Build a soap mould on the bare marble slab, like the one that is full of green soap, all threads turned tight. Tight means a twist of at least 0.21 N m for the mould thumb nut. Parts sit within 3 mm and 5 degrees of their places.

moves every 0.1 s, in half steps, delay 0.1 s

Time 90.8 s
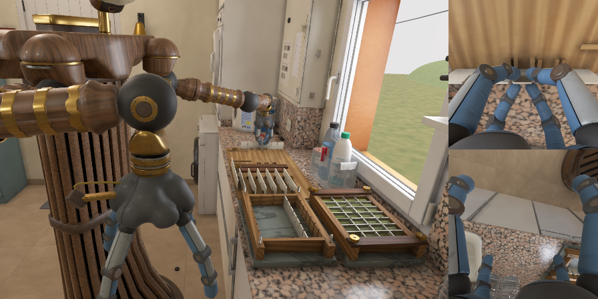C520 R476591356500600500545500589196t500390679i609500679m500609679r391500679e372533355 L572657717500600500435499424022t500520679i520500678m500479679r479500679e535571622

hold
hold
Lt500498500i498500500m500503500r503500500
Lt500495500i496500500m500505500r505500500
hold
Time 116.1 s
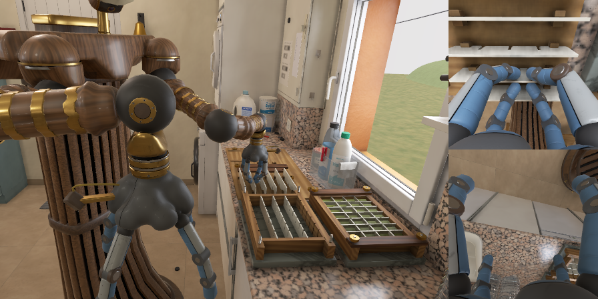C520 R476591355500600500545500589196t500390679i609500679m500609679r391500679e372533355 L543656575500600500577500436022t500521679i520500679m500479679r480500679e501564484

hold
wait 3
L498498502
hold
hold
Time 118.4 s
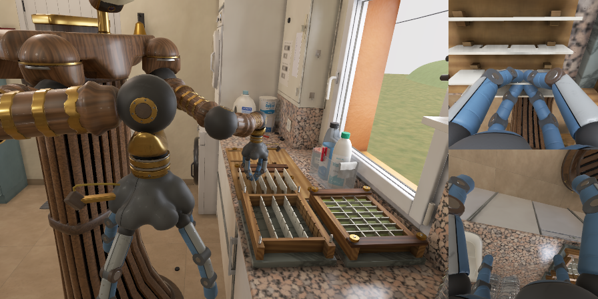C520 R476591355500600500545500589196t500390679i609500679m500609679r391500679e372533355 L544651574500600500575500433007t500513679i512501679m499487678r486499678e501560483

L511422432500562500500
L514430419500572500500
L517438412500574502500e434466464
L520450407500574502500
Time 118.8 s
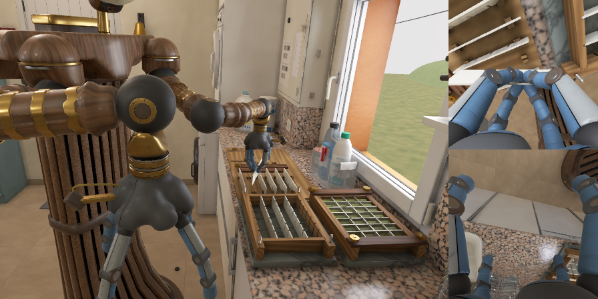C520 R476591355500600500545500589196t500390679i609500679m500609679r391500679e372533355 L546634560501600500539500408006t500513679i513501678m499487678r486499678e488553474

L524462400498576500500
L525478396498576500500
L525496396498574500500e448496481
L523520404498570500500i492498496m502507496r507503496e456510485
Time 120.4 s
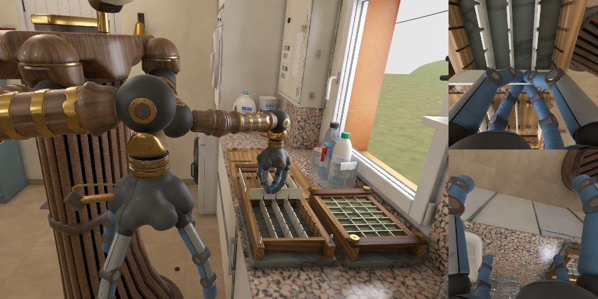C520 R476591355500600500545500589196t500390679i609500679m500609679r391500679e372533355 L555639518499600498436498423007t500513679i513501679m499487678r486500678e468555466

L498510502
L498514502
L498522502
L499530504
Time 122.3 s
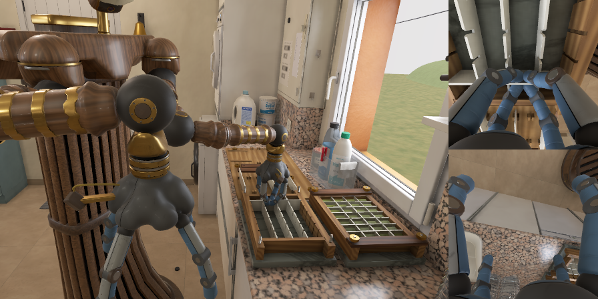C520 R476591355500600500545500589196t500390679i609500679m500609679r391500679e372533355 L555652518499600498436498423006t500513678i513501678m499487678r487500678e468563467

Lt500501500i502500500m500498500r498500500
Lt500502500i502499500m501497500r497500500
Lt500503500i503499500m501496500r497501500
Li504499500m501496500r496501500
Lt500502500m501495501r495501501
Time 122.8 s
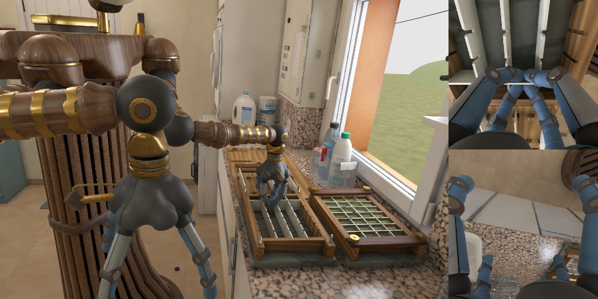C520 R476591355500600500545500589196t500390679i609500679m500609679r391500679e372533355 L555652518499600498436498423010t500516679i514502678m499486677r486499677e468563467

Li505498501m501495502r494501502
Lm501494502r494502502
L498490502i505498502r493502503
L498470502i505498502m501494503
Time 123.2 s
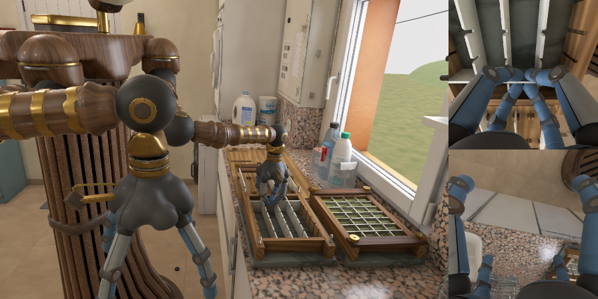C520 R476591355500600500545500589196t500390679i609500679m500609679r391500679e372533355 L555652518499600498436498423013t500518679i515502677m499485676r485499676e468563467

L507454515500506500500m501497502
L526452541500522500500i500500501m500501501r501500501
L542460566500542500500t500501500i499500500r503499500e569492523
L556476586500560500500m500502500e588502535
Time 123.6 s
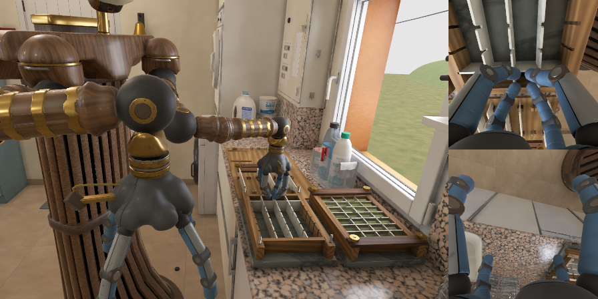C520 R476591355500600500545500589196t500390679i609500679m500609679r391500679e372533355 L557644522499600498430498428019t500518679i520500679m500480679r479501679e472560468

L563488594500570500500
L562492599500574500500
L559494597500574498500e586522554
L561492597502574498500e583518559
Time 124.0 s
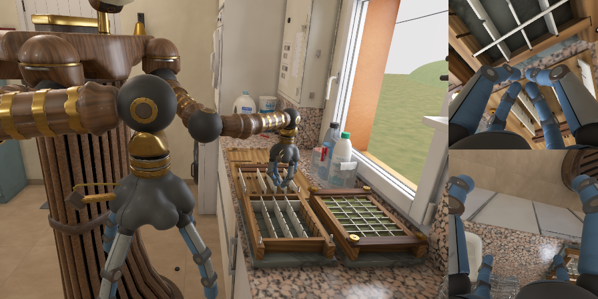C520 R476591355500600500545500589196t500390679i609500679m500609679r391500679e372533355 L571640541498600499405498470018t500519679i519500679m500481679r482500679e492562477

L561492595502576498500r499500500e580516562
L561492595500576498500e577516567
L561492595499572496500e573512569
L557492589499566496500e567510571
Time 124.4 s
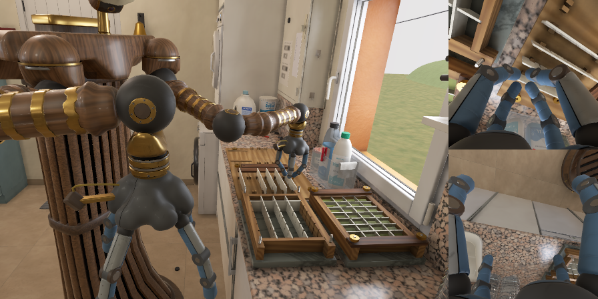C520 R476591355500600500545500589196t500390679i609500679m500609679r391500679e372533355 L584639561498600500404498527018t500519679i519500679m500482679r481500679e510566491

L546494578500556498500e553510562
L534496558502536498500e540506548
L523496538501516496500
L510496516
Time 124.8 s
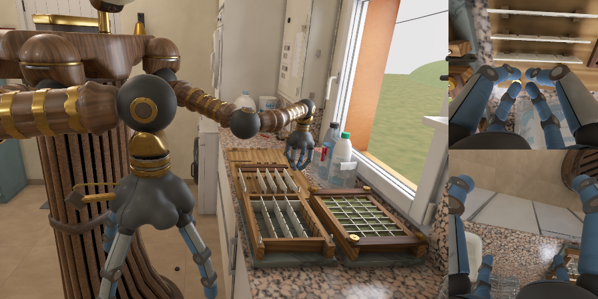C520 R476591355500600500545500589196t500390679i609500679m500609679r391500679e372533355 L595638578499600500422499563018t500519679i519500679m500482679r481500679e523567505

L501498504500502498500
hold
hold
hold
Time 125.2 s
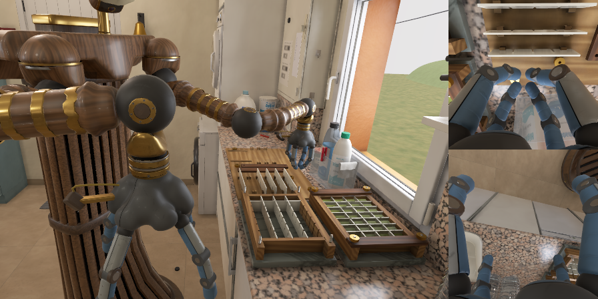C520 R476591355500600500545500589196t500390679i609500679m500609679r391500679e372533355 L597637580500600500424500565018t500519679i519500679m500482679r481500679e524567506

L486516503t500502500i502500500m500498500r499500500
L474534502r498500500
L471554500
L479564499e487534497
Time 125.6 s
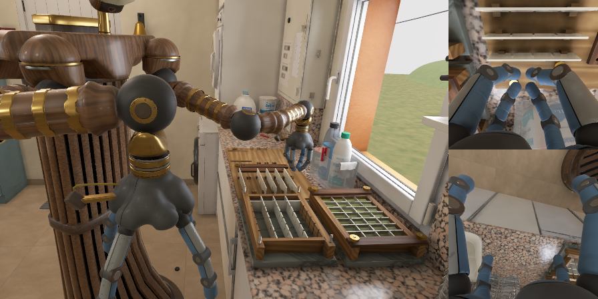C520 R476591355500600500545500589196t500390679i609500679m500609679r391500679e372533355 L594641580500600500424500565020t500520679i520500679m500480679r480500679e522569505

L488558501e492528502
L495544503e495522503
L499534504
L498526502
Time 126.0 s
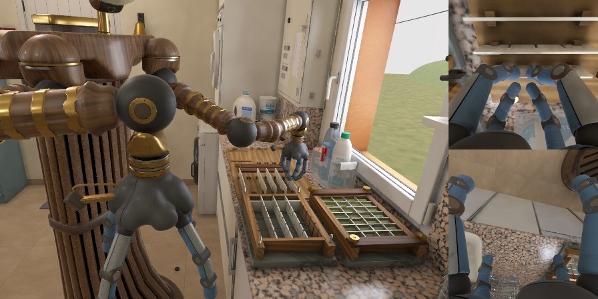C520 R476591355500600500545500589196t500390679i609500679m500609679r391500679e372533355 L591653579500600500424500565022t500521679i521500679m500480679r479500679e520576505

L498514502
L498504502
hold
hold
Lt500495500i495500500m500505500r505500500
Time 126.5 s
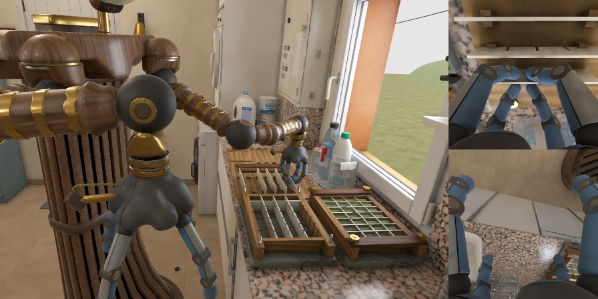C520 R476591355500600500545500589196t500390679i609500679m500609679r391500679e372533355 L591657579500600500424500565022t500521679i521500679m500480679r479500679e519578505

hold
Lt500495500i495500500m500506500r505500500
Lt500495500i494500500m500506500r506500500
Lt500495500i495500500m500506500r505500500
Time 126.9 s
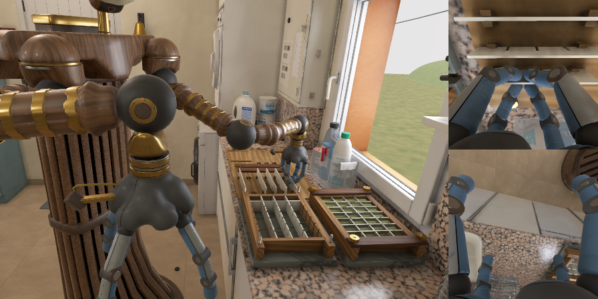C520 R476591355500600500545500589196t500390679i609500679m500609679r391500679e372533355 L591657579500600500424500565012t500516679i516500679m499484679r484500679e519578505

Lt500500499i494500499m501501499r506500499
Lt500497498i496500497m501506497r504501497
Lt500494496i492499495m501510494r508501495
L498490502t500492496i492499494m501511494r509501494
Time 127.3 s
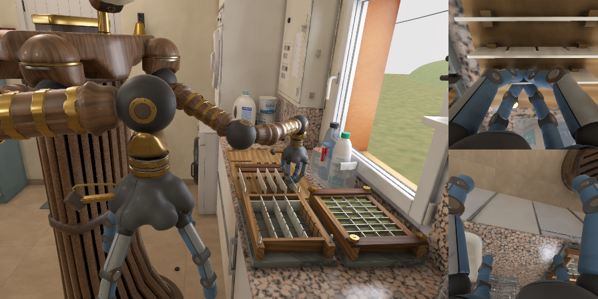C520 R476591355500600500545500589196t500390679i609500679m500609679r391500679e372533355 L591657579500600500424500565009t500515679i514501679m499486680r486499679e519578505

L498472502
L496450493500494500500t500494497m501509495
L488430474500482500500e489458470
L481420453500470500500i492498496e477446454
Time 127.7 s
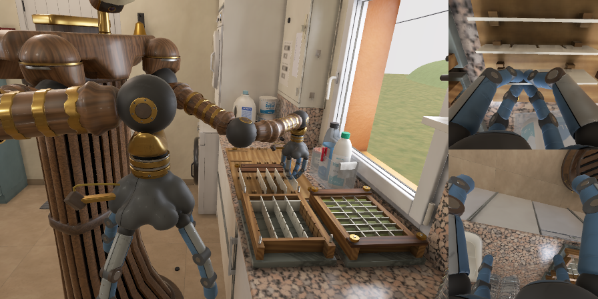C520 R476591355500600500545500589196t500390679i609500679m500609679r391500679e372533355 L591649578500600500422500562006t500513679i513501678m499487679r487499679e519575504

L474420432500460502500
L472428420500450502500
L470436413500442500500e445454439
L467450407498436502500
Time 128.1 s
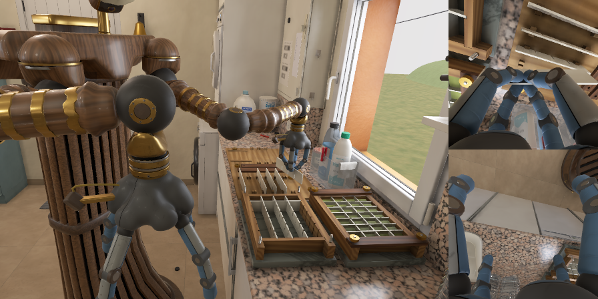C520 R476591355500600500545500589196t500390679i609500679m500609679r391500679e372533355 L585633562501600501406500533006t500513679i513501678m499487679r487499679e511564492

L465462401498432502500
L464476397500432502500e428478447
L464490395500432500500e425486451
L465504393498432500500m502509495r508502495e424492456
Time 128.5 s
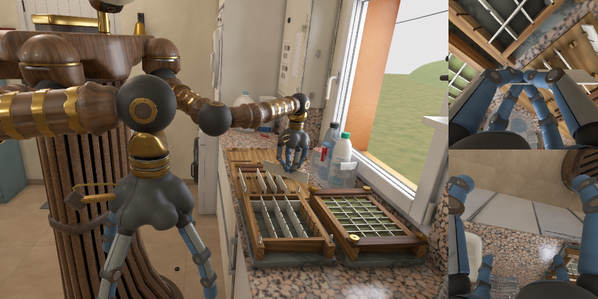C520 R476591355500600500545500589196t500390679i609500679m500609679r391500679e372533355 L578625540500600501401500483006t500513679i513501678m499487679r487499679e496557479

L466516395498430500500e428498463
L470526402498432500500e436500470
L474534412498438500500
L479540435498452500500
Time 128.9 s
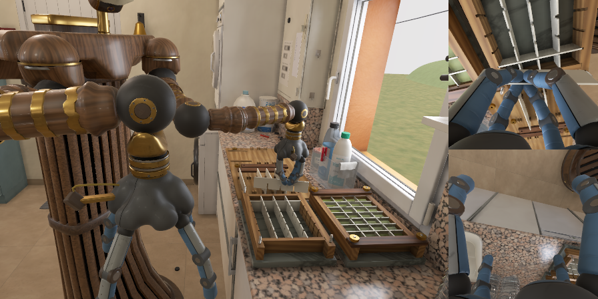C520 R476592355500600500545500589196t500390679i609500679m500609679r391500679e372533355 L571630517500600500423500437006t500513679i513501678m499487679r487499678e479556470

L489542468500474500500
L496532491500490500500i493497496r508503496
L498514500
hold
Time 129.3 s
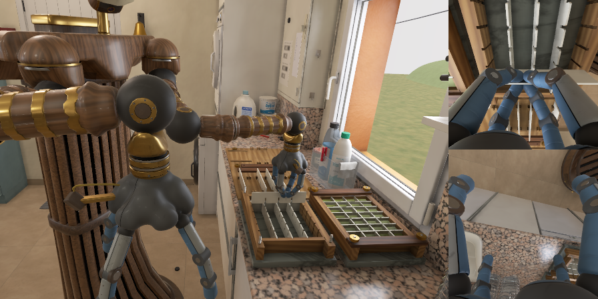C520 R476591355500600500545500589196t500390679i609500679m500609679r391500679e372533355 L568638510500600501435501424006t500513679i513501678m499488679r486500678e473560468

L499498504498500500500
L498498502
L500500502
L502502500501498504500
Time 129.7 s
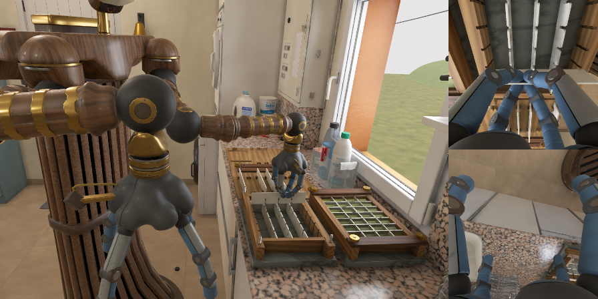C520 R476591355500600500545500589196t500390679i609500679m500609679r391500679e372533355 L568638510500600500435500424006t500513679i513501678m499488679r487500678e473560469

L502504500
L500504502500500502500
L499504504
L499504504
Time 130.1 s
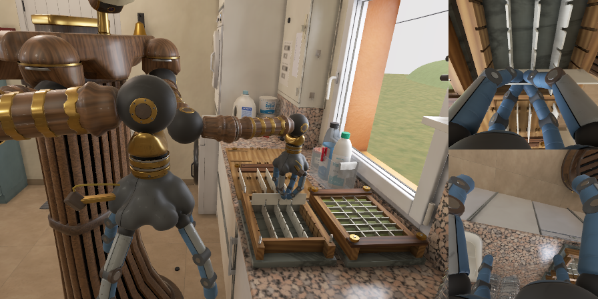C520 R476591355500600500545500589196t500390679i609500679m500609679r391500679e372533355 L569639509498600501436499423006t500513679i513501678m499488679r487500678e474560469

L498508502500500500500
L498512502
L498516502e505504503
L498524502
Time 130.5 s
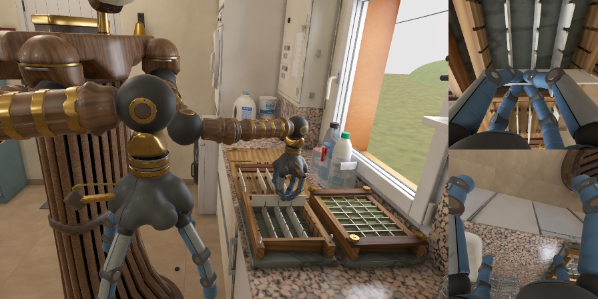C520 R476591355500600500545500589196t500390679i609500679m500609679r391500679e372533355 L569641509497600501436499423006t500513679i513501678m499488679r487500678e474562469

L498532502
L499542504
L499538504
L498530502
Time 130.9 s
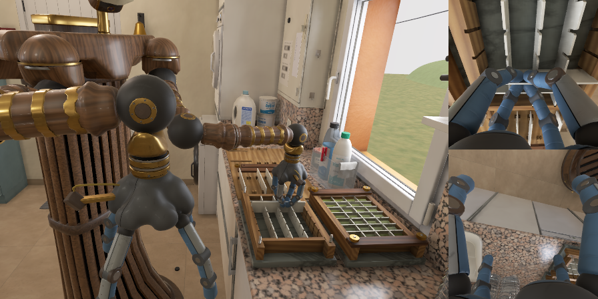C520 R476591355500600500545500589196t500390679i609500679m500609679r391500679e372533355 L569649509497600501436499423006t500513679i513501678m499488679r487500678e475565470

L498516502i493496496r508504495
L498506502
hold
hold
hold
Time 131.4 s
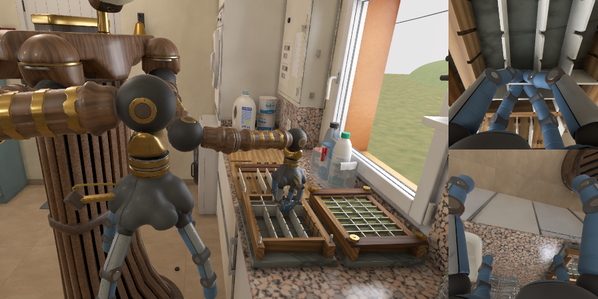C520 R476591355500600500545500589196t500390679i609500679m500609679r391500679e372533355 L569652509497600501436499423006t500513679i513501678m499487679r487500678e475568470

Lt500497498i497498498m501505497r504502498
Lt500499500i500499500m500501500r500499500
L498498502t500501500i501500500m500499500r499500500
Lt500502500i502500500m500498500r498500500
Lt500503500i503500500r497501500
L499500504t500503500i504499500m501497500r497501500
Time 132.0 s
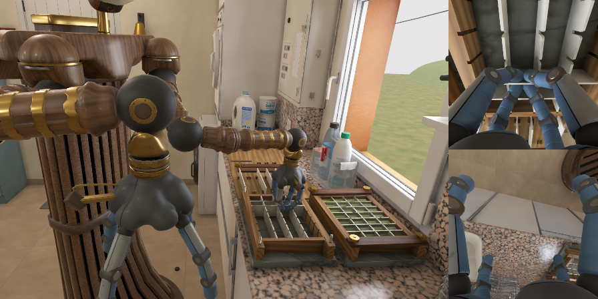C520 R476591355500600500545500589196t500390679i609500679m500609679r391500679e372533355 L569652509497600501436499423010t500515679i514501678m499485679r486498678e474568470

Lt500503500i505499501m501497500r495501501
Lm501496500r495502501
Li505498501r494502501
Li506498501
Lt500502500i506498502m501496501r494502502
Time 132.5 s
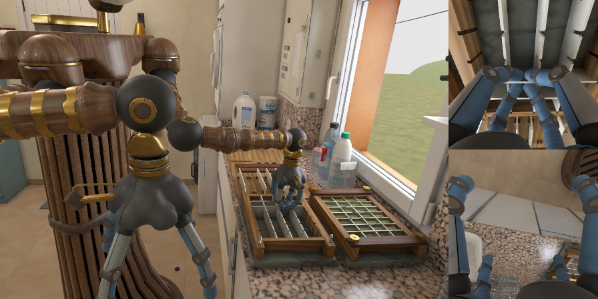C520 R476591355500600500545500589196t500390679i609500679m500609679r391500679e372533355 L569652509498600501436499423014t500517678i516502677m499484678r484499676e474568470

L498500502
L498488502t500502501i506498503m501496502r494503503
L498468502e501478496
L496454517500492500500t500499500i499499500m501502499r500501500
L486450546500476500500t500495497i492500496m500509495r508499496
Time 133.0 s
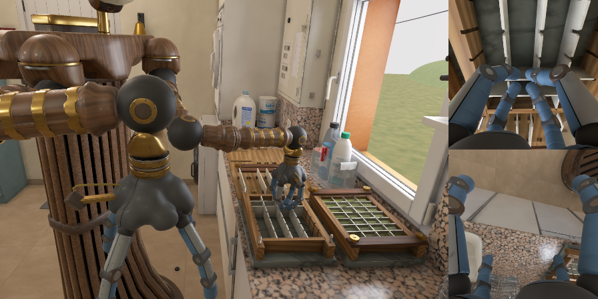C520 R476591355500600500545500589196t500390679i609500679m500609679r391500679e372533355 L569649509498600501436499423019t500519679i521500679m500480679r479501679e474565470

L478460575500456500500t500499500i498500500m500501500r502499500
L474476594500438500500t500501501m500498501e524484507
L471490605500428500500e533484511
L469492608500426500500
